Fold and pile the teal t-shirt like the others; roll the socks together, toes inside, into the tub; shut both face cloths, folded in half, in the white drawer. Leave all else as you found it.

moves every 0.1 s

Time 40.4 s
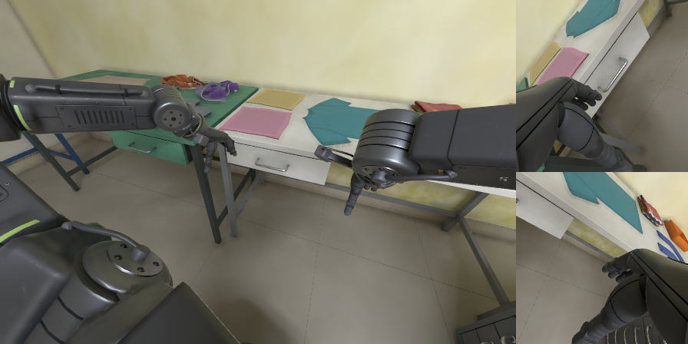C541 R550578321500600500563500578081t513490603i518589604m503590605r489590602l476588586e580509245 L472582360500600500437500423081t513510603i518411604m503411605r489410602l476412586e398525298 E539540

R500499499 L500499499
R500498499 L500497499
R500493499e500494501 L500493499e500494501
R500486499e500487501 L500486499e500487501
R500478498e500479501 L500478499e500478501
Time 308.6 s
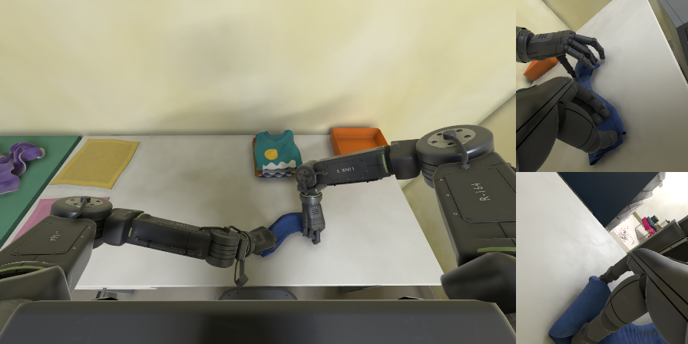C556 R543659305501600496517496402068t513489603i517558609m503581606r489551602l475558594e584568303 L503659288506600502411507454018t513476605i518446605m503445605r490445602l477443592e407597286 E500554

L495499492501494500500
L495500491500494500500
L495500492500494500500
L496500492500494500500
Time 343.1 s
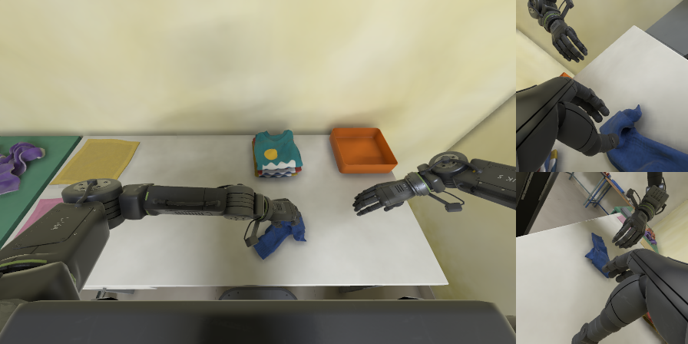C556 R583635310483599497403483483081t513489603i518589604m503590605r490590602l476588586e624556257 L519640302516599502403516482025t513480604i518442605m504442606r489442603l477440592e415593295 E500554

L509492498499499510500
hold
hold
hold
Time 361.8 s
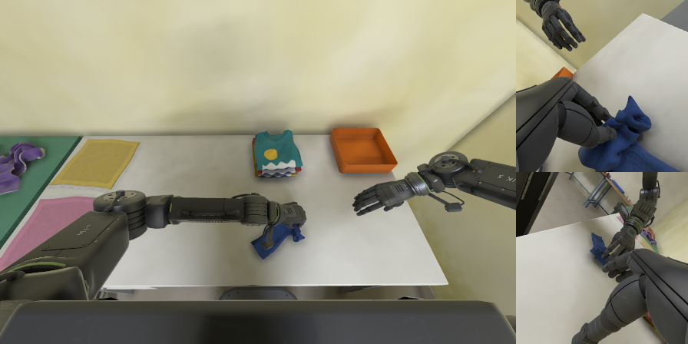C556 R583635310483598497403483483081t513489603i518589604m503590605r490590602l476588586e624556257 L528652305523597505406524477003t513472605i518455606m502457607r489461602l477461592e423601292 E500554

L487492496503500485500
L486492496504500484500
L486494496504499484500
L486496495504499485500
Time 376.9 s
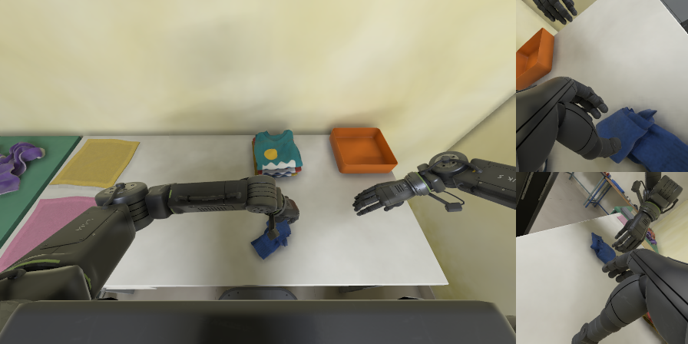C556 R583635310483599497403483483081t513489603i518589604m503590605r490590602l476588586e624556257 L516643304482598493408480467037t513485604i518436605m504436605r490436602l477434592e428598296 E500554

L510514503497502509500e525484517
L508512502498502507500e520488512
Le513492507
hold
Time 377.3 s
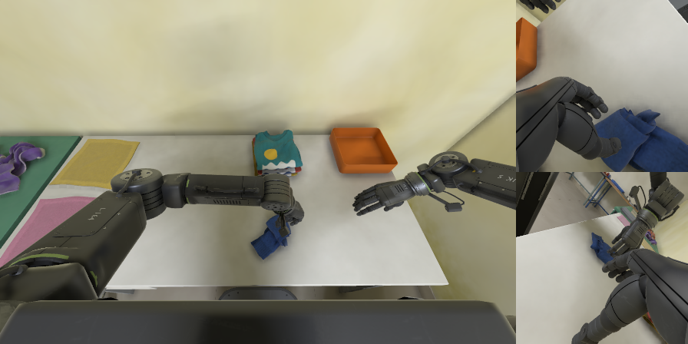C556 R583635310483599497403483483081t513489603i518589604m503590605r490590602l476588586e624556257 L519647305473596490409471469037t513485604i518436605m504436605r490436602l477434592e435593301 E500554

L500501499
hold
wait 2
L499499499
hold
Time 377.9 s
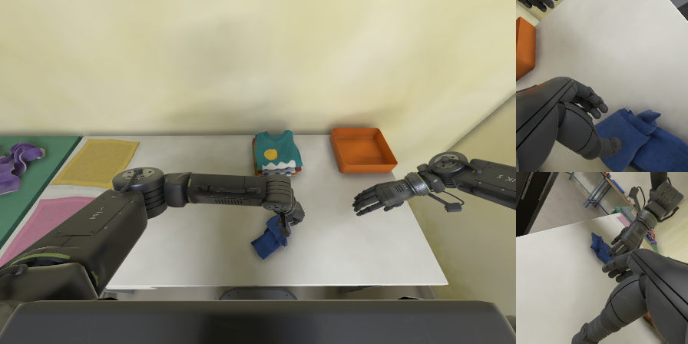C556 R583635310483599497403483483081t513489603i518589604m503590605r490590602l476588586e624556257 L519648305472596490409471470037t513485604i518436605m504436605r490436602l477434592e435593301 E500554

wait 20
L500501499
L500503499
L501504499500500499500
L501505499
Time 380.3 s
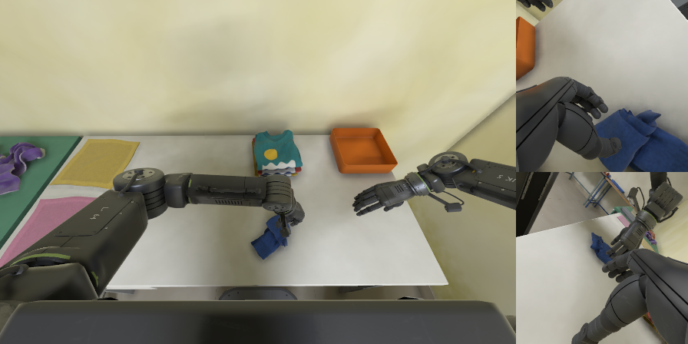C556 R583635310483599497403483483081t513489603i518589604m503590605r490590602l476588586e624556257 L519648305472596490409471470037t513485604i518436605m504436605r490436602l477434592e435593301 E500554

L501505499501501498500
L501506499
L501507499501501498500
L501507499
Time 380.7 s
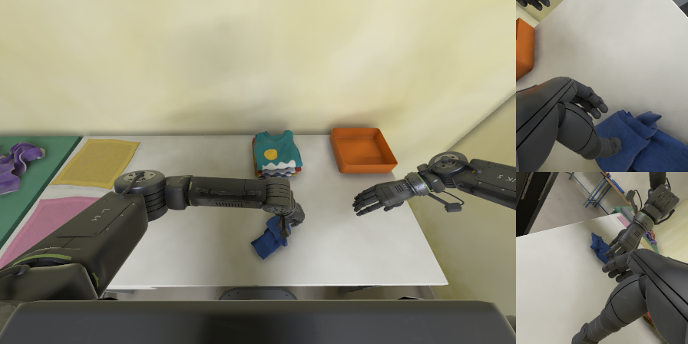C556 R583635310483599497403483483081t513489603i518589604m503590605r490590602l476588586e624556257 L520650305474596491409472470037t513485604i518436605m504436605r490436602l477434592e435595300 E500554

L500508499
L500508499500500499500
L499509499
L499508499501500498500
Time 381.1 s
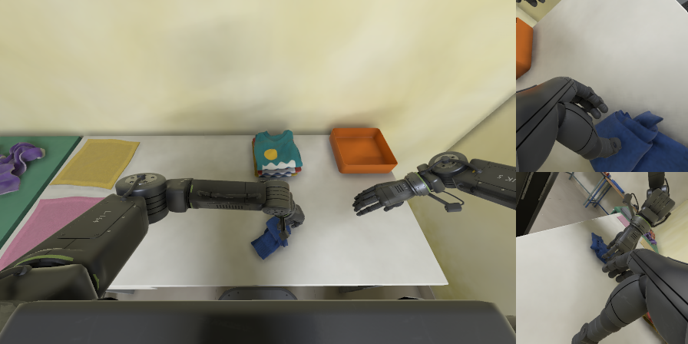C556 R583635310483599497403483483081t513489603i518589604m503590605r490590602l476588586e624556257 L521654305475596491408474470037t513485604i518436605m504436605r490436602l477434592e435596299 E500554

L499508499
L499508499
L499508499
L499508499
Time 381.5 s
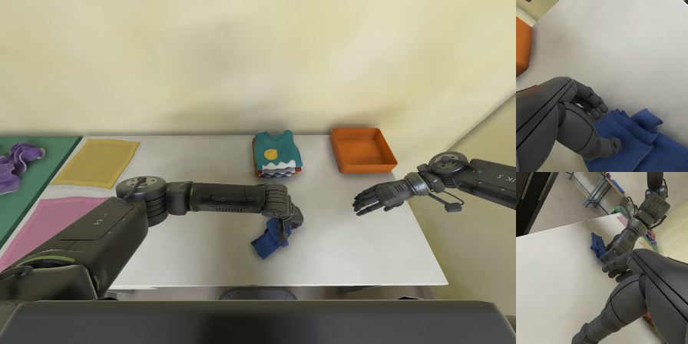C556 R583635310483599497403483483081t513489603i518589604m503590605r490590602l476588586e624556257 L521656305476597492408475470037t513485604i518436605m504436605r490436602l477434592e435597298 E500554

L499507499
L499506499
L499504499500500499500
hold
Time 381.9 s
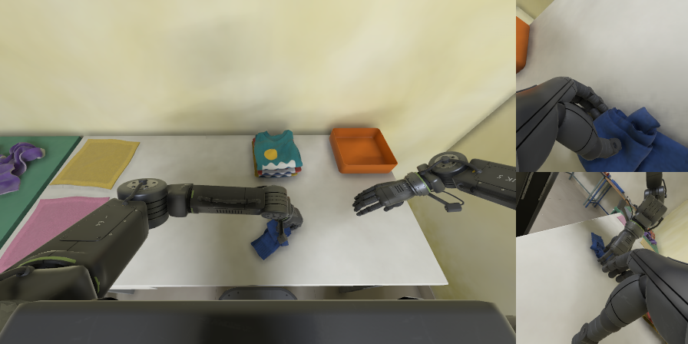C556 R583635310483599497403483483081t513489603i518589604m503590605r490590602l476588586e624556257 L521659305476597492408475470037t512486604i518436605m504436605r490436602l477434592e435598298 E500554

hold
hold
hold
L498501499500500501500t500494500i500505500m500505500r500505500l500505500
L497501498
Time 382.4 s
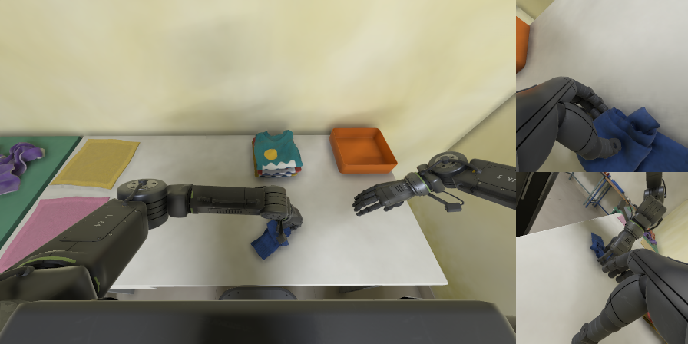C556 R583635310483599497403483483081t513489603i518589604m503590605r490590602l476588586e624556257 L520659305476597492408475470034t512485604i518438605m504438605r490438602l477436592e435598298 E500554

L496501498499500502500m500505500l500505500
L495501498499500502500t500495500i500505500m500505500r500504500l500505500
L495501498m500505500r500504500l500505500
L495501498500500501500t501496500i500505500m500505500r500504500l500505500
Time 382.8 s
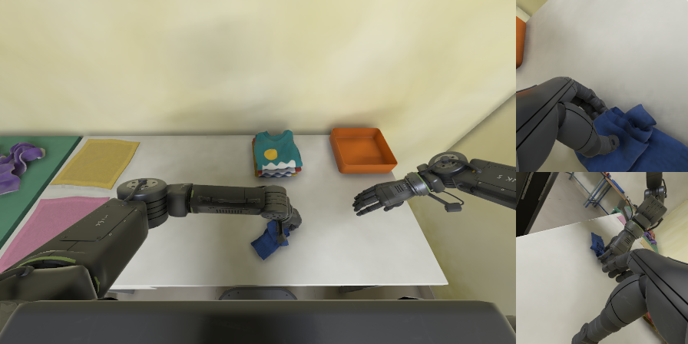C556 R583635310483599497403483483081t513489603i518589604m503590605r490590602l476588586e624556257 L519659304474596491408473471024t512481604i518444605m504444605r490443602l477442592e435598298 E500554

L495501498t501496500i500505500m500505500r500504500l500505500
L495501498t501496500i500505500m500505500r500504500l500505500
Lt501496500i500505500m500505500r500504500l500505500
L496501498t500496500i500505500m500505500r500504500l500505500
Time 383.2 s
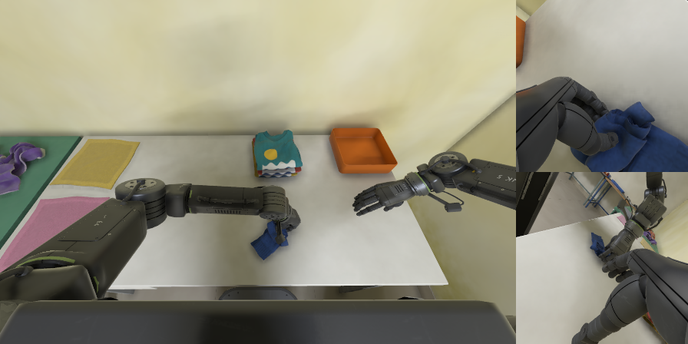C556 R583635310483599497403483483081t513489603i518589604m503590605r490590602l476588586e624556257 L518659304474596491408473471016t512478604i518448606m504449605r490447602l476448592e434598298 E500554

L495501498t500496500i500506500m500505500r500504500l500505500
Lt500495500i500506500m500506500r500505500l501505500
L496502498t501495500i500507499m500506499r500505500l501505500
Lt501494500i500508499m500506499r500505500l500505500
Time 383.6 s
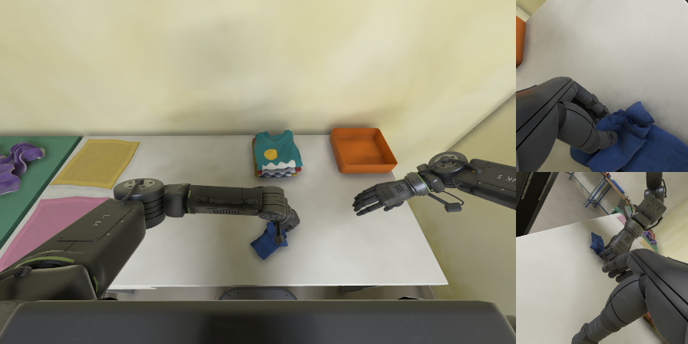C556 R583635310483599497403483483081t513489603i518589604m503590605r490590602l476588586e624556257 L518659304474596491408473471010t512476605i518453606m503454606r489453602l477454592e433598298 E500554

Lt501498499i500508498m500507499r500505500l500505500
L497502499i499507498r500505500l500505500
Lt500498499i499507498m500507499r500505500
Lt501487498m500502498r500506500
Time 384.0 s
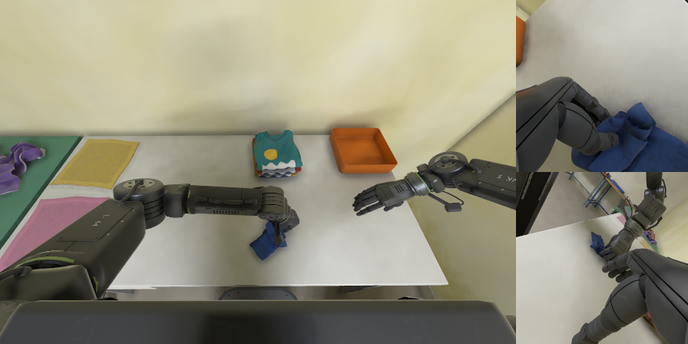C556 R583635310483599497403483483081t513489603i518589604m503590605r490590602l476588586e624556257 L518659304474596491408473471008t512479605i518458606m503459606r489459602l477460592e433598298 E500554

Lt502480495i499508497m501503497r500504500
Lt502475492i499510495m501504496
Lt502476492i498511495m501506497
hold
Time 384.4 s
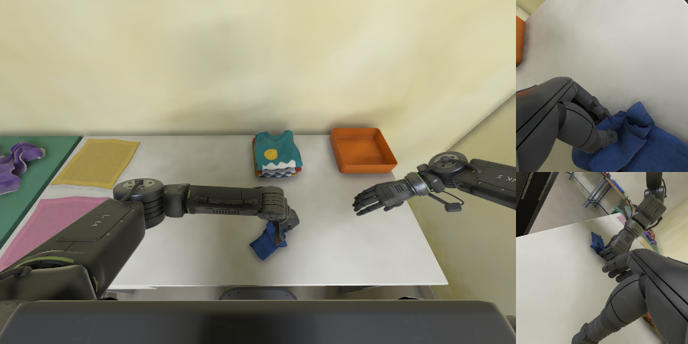C556 R583635310483599497403483483081t513489603i518589604m503590605r490590602l476588586e624556257 L517659304474596491408473471006t512476605i518457606m504457606r489461602l477460592e433598298 E500554

hold
hold
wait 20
L498498499501500497500
L497495499503499493500
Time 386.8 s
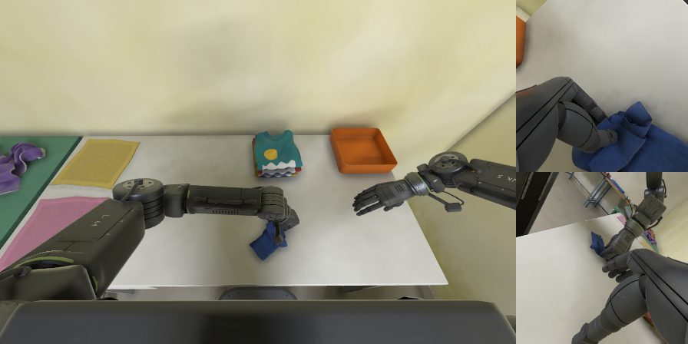C556 R583635310483599497403483483081t513489603i518589604m503590605r490590602l476588586e624556257 L517658304475596491408474471005t512475605i514457605m504458606r489461602l477460592e433598298 E500554

L496492498504499489500
L495491498504498487500
L494490497504498486500
L494489497505498486500
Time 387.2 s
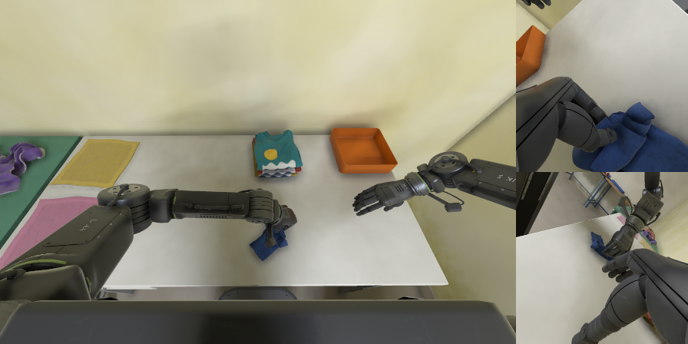C556 R583635310483598497403483483081t513489603i518589604m503590605r490590602l476588586e624556257 L517655303489599496406488468005t512474605i514456606m504458606r489461602l477460592e426599295 E500554

L494489497506498486500
L493489496506498485500
L492489495506498484500
L491489494506497483500
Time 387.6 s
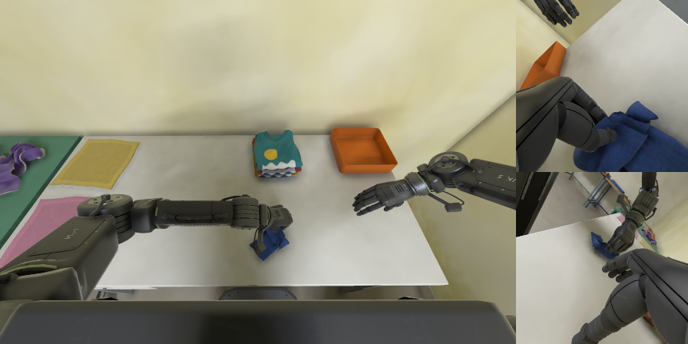C556 R583635310483598497403483483081t513489603i518589604m503590605r490590602l476588586e624556257 L515652302506600502406507466005t512474605i514456606m504458606r489461602l477460592e417601290 E500554

L490490494506497483500
L488491494507497483500
L487493493507496483500
L487494492507496483500
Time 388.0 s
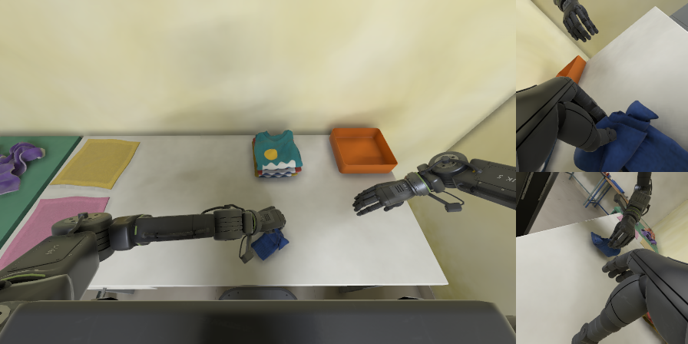C556 R583635310483598497403483483081t513489603i518589604m503590605r490590602l476588586e624556257 L512649301525596510411527463004t512473604i514456606m504457606r489461602l477460592e408604280 E500554

L486495492507496483500
L485496491507496483500
L485497491508496484500
L484498490508495484500
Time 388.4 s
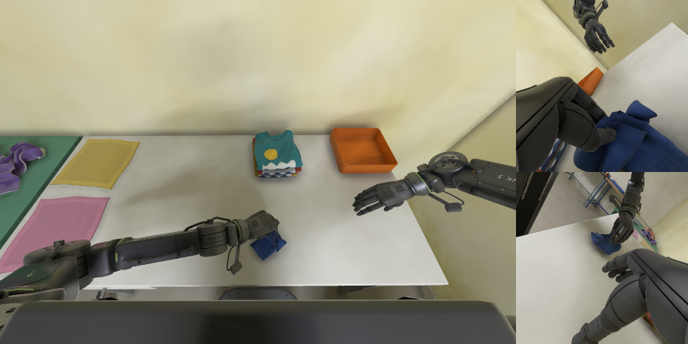C556 R583635310483598497403483483081t513489603i518589604m503590605r490590602l476588586e624556257 L509647299542589519419546462004t512473604i514456606m504457606r489461602l477460592e400608267 E500554

L485500490507496486500
L485501490507496487500
L485503491506497488500
L486504492506497488500
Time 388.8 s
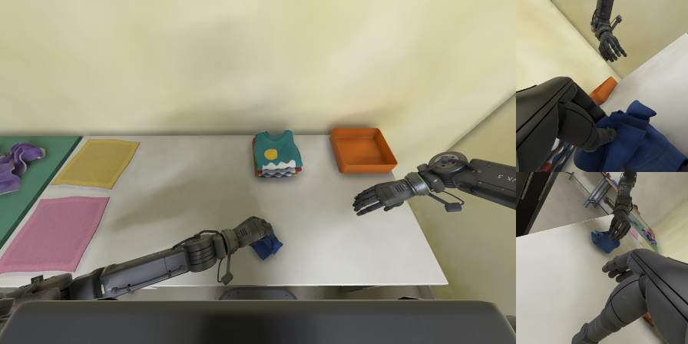C556 R583635310483598497403483483081t513489603i518589604m503590605r490590602l476588586e624556258 L504647296553580527429560463004t513473604i514456606m504457606r489461602l477460592e397611251 E500554

L487506492506498489500
L488507492505498491500
L490507493504498494500
L491506495502498496500
